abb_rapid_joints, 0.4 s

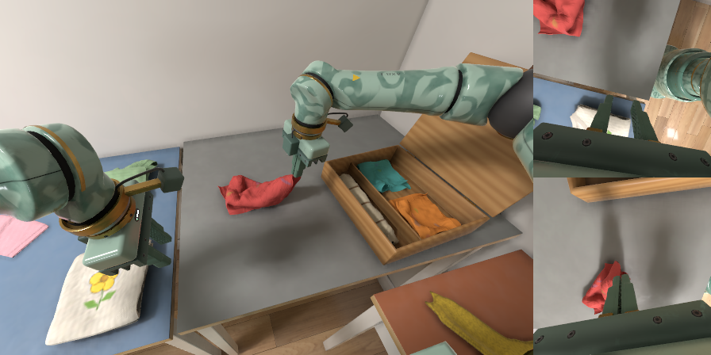R joints 108 41 -101 101 -116 95 108, 525 -189 135, 6 5 -100, -98 -19 -6, 2. L joints 102 43 -86 133 121 -100 32, 374 110 164, 6 -17 -98, -100 -1 -6, 30. Torso joints 267. Base. Head -14 46. Camera 174 -20 503, 68 -17 -72, -25 -97 0
T_ROB_R: MoveAbsJ [108.1,41.4,-100.6,100.5,-115.6,95.4,108.5], vmax, fine, tool0;
T_ROB_R: g_MoveTo 1.5;
T_ROB_L: MoveAbsJ [102.1,42.8,-86.3,133.3,121.3,-100.1,32.0], vmax, fine, tool0;
T_ROB_L: g_MoveTo 30.0;
Set_torso [266.8];
Set_base [0.0,0.0,0.0];
Set_head [-14.4,45.7];

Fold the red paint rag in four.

T_ROB_R: MoveAbsJ [102.9,44.6,-102.1,96.9,-116.9,88.4,99.7], vmax, fine, tool0;
T_ROB_R: g_MoveTo 0.5;
Set_head [-14.2,45.8];
